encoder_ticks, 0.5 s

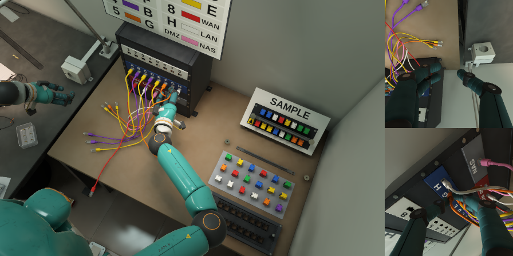R joints 72 49 -73 95 -5 -39 -55, 674 -77 215, 90 36 -23, -39 45 -80, 12, tips 0 -4 145, 12 14 144, -12 36 147. L joints 64 81 -57 126 54 -62 -31, 502 254 197, 62 -11 -78, 19 98 1, 31, tips 0 24 145, 12 -23 147, -12 -23 147. Torso joints 480. Base. Camera 161 -394 1171, 40 17 -90, 46 -89 3
2867,2607,1220,3133,1986,1608,1419,12,0,-4,145,12,14,144,-12,36,147,2774,2969,1400,3487,2662,1345,1700,31,0,24,145,12,-23,147,-12,-23,147,480,0,0,2048

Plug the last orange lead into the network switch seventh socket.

2762,2466,1282,3065,1683,1430,1511,0,0,14,134,12,-12,131,-12,32,146,2773,2968,1399,3486,2662,1345,1699,31,0,25,145,12,-23,146,-12,-23,147,481,0,0,2048
